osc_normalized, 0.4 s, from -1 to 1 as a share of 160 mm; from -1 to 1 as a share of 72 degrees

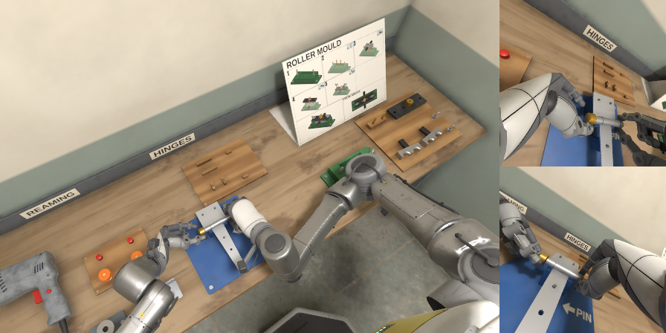R 558 24 62, 43 7 -90, 90 -7 42, 3, tips 16 37 133, 18 64 135, 7 49 67, -11 46 60. L 579 125 47, -16 -89 -42, -87 -7 49, 26, tips 13 -20 135, 17 -76 135, 7 -47 80, -11 -44 71. Camera 252 183 935, 41 -30 -86, -57 -82 2

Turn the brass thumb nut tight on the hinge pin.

[0.003, 0.000, -0.002, 0.000, 0.000, 0.000, 1.00, 0.000, 0.000, 0.000, 0.000, 0.000, 0.000, 0.000, 0.000, 0.000, 0.000, 0.000, 0.000, -0.075, 0.000, 0.075, 0.000, 0.000, 0.000, 0.68, 0.006, -0.021, -0.001, 0.000, 0.000, 0.000, 0.000, 0.000, 0.000, 0.000, 0.000, 0.000]
